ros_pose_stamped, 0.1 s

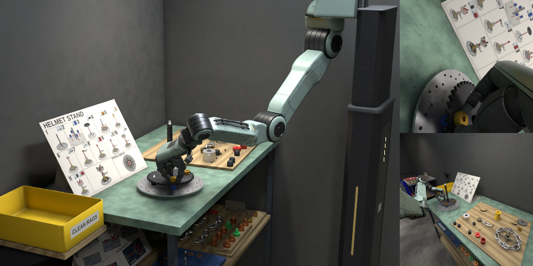R 418 548 64, 10 -41 -91, 99 16 3, 9, tips 18 36 148, 21 74 149, 8 54 76, -14 52 67. Camera -607 2163 763, 48 -84 -27, -87 -49 0
pose: {position: {x: 0.4183, y: 0.5476, z: 0.0642}, orientation: {x: 0.637, y: 0.740, z: -0.127, w: 0.174}}
gripper: {position: 0.0088}
thumb: {thumb_x: 0.0177, thumb_y: 0.0363, thumb_z: 0.1480}
index: {index_x: 0.0210, index_y: 0.0745, index_z: 0.1493}
middle: {middle_x: 0.0084, middle_y: 0.0539, middle_z: 0.0761}
ring: {ring_x: -0.0136, ring_y: 0.0515, ring_z: 0.0672}

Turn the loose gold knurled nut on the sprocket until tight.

pose: {position: {x: 0.4188, y: 0.5478, z: 0.0645}, orientation: {x: 0.711, y: 0.669, z: -0.145, w: 0.161}}
gripper: {position: 0.0000}
thumb: {thumb_x: 0.0230, thumb_y: 0.0539, thumb_z: 0.1429}
index: {index_x: 0.0239, index_y: 0.0596, index_z: 0.1444}
middle: {middle_x: 0.0083, middle_y: 0.0534, middle_z: 0.0767}
ring: {ring_x: -0.0136, ring_y: 0.0516, ring_z: 0.0671}
